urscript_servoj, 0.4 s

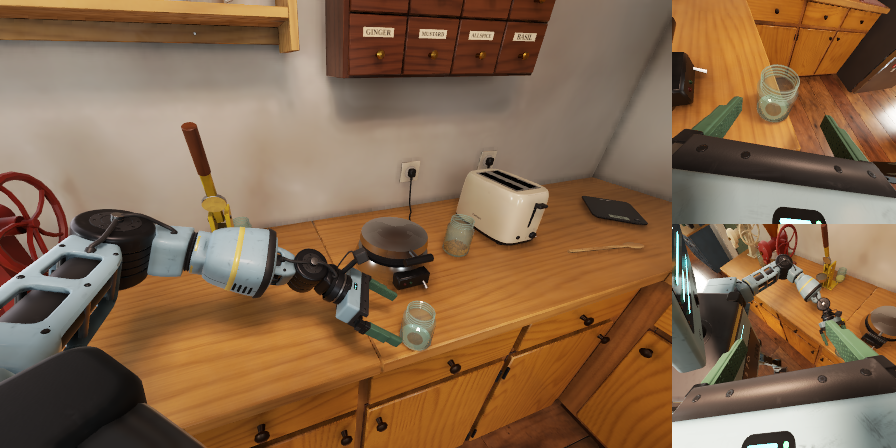R joints 115 34 -39 95 -49 90 -9, 312 -87 1482, -11 82 -56, 99 14 1, 110. L joints 96 49 -110 96 -33 20 -72, 523 119 994, 30 -81 -50, -94 -35 1, 110. Torso joints 506. Camera 109 42 1455, 77 39 -51, 46 -89 0
servoj([2.0019, 0.5852, -0.6862, 1.6657, -0.8520, 1.5637, -0.1657]) # right
rq_move(0) # right
servoj([1.6774, 0.8496, -1.9168, 1.6842, -0.5700, 0.3408, -1.2539]) # left
rq_move(0) # left
set_torso([0.506])

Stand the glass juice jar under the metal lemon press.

servoj([2.0030, 0.5843, -0.6863, 1.6662, -0.8520, 1.5631, -0.1645]) # right
servoj([1.4769, 0.6868, -1.7476, 1.4793, -0.5254, 0.3461, -1.3795]) # left
